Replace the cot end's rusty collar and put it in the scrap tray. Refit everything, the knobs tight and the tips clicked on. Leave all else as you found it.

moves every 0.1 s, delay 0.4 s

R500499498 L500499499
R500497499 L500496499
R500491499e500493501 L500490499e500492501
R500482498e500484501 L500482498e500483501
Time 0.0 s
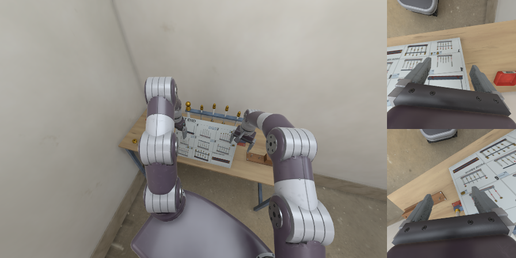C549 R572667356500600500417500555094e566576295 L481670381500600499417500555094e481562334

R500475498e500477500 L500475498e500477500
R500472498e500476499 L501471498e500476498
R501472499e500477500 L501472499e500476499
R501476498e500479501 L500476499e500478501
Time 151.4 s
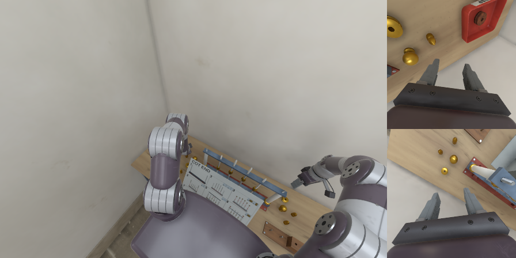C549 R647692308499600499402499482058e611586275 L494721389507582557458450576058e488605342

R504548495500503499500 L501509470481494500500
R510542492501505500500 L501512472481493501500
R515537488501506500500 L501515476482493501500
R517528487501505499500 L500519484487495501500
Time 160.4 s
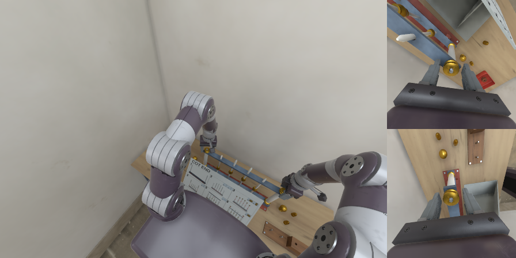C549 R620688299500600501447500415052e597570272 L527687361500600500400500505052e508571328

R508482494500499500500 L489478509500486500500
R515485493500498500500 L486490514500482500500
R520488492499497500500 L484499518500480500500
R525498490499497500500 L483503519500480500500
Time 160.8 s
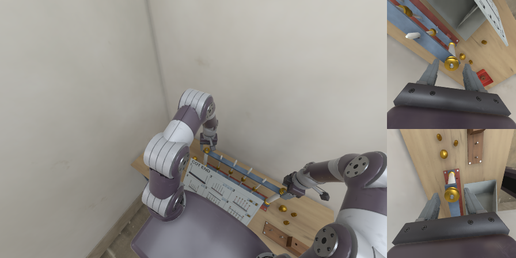C549 R620683299500600501447500415058e596568270 L526681361500600500400500504058e506568325

R528508488500497500500 L482503518500480500500
R526516487500496500500 L482504518500480500500
R523521489500495499500 L482505518500480500500
R518527492500494499500 L483511517500480500500
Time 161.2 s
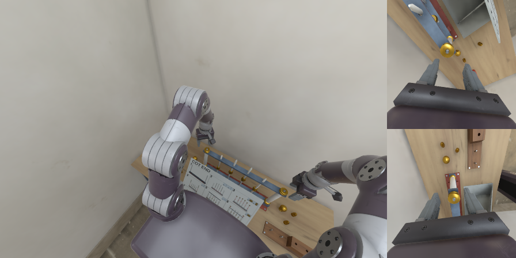C549 R627678296500600500449500414058e598565267 L521677368500600500403500477058e503566327

R514531494500493499500 L485518514500480500500
R509534495500491499500 L490528509501481500500
R506536496501490500500 L495534504501481500500
R503536497501490500500 L498538500500480500500
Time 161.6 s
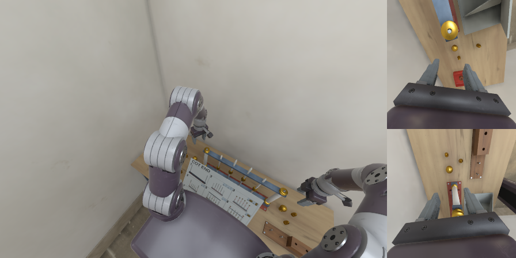C549 R638685291499600500455500411058e605571265 L513680376501600499413500450058e499569332

R502536498500489499500 L499539499500480500500
R501536498500489499500 L500540499501480500500
R501536499501489499500 L500540499501480500500
R500535499501489499500 L500540498501481500500
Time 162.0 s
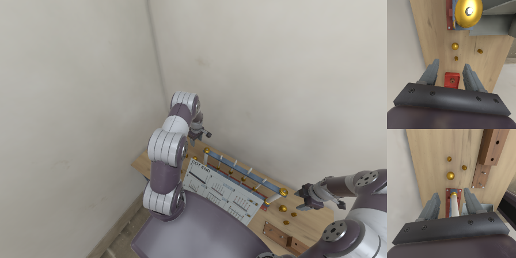C549 R642700290499600500467500406058e613582267 L510692379501600499431500428058e498578338

R499533499500489499500 L499540498501481500500
R499529500500491500500 L498539496501480500500
R499525500501493500500 L497537494500481500500
R499521499501496499500 L495532492500486500500
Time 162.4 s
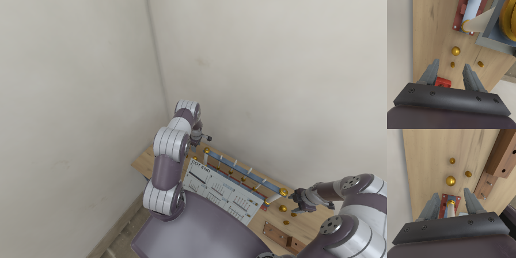C549 R643716289499600500482500402058e617595270 L510709379500600499455500411058e499591344

R499517499500498499500 L494525492501492500500
R500509499 L496514493
R500502499 L499504497
R499499499501500500500
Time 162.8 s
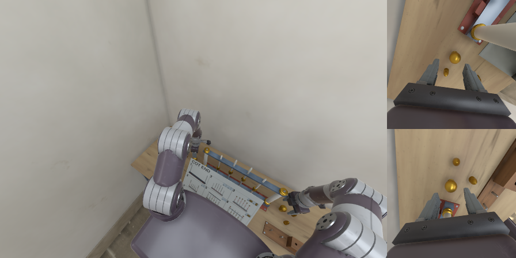C549 R642728289499600500495500400058e619606271 L509726377500600499481499402058e500604347

hold
hold
hold
hold
